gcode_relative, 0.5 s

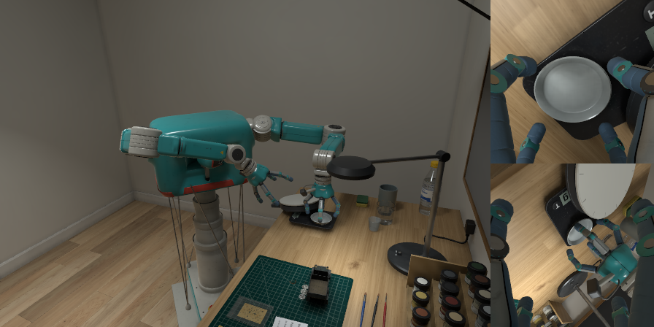R 386 193 157, 8 67 -74, 40 65 64, 126, tips 0 -73 123, 72 0 123, 0 72 123, -72 0 123. L 443 356 54, 1 -2 -100, -59 -81 1, 86, tips 0 50 123, 50 0 123, 0 -50 123, -50 0 123. Camera 1367 -229 666, -89 28 -35, 32 95 -5

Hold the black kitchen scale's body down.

T1 G91 G1 X-12.5 Y47.3 Z-44.3 A10.2 B1.6 C-5.8 S126.1
T2 G91 G1 X12.5 Y13.7 Z22.7 A-10.9 B-5.2 C9.2 S86.1
